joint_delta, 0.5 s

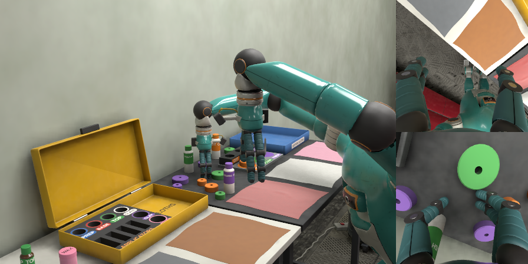R joints 127 93 -95 87 -75 85 110, 548 -431 18, 0 0 -100, 0 100 0, 50, tips 0 -34 146, 12 33 147, -12 33 147. L joints 159 72 -93 86 -58 107 -40, 502 208 247, 0 0 -100, 0 -100 0, 126, tips 0 75 145, 12 -74 147, -12 -74 147. Torso joints 306. Base. Camera 708 1255 597, -8 -97 -24, -100 9 -3

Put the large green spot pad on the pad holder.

R527507520500504548505526t500487500i500513500m500513500 B500500500
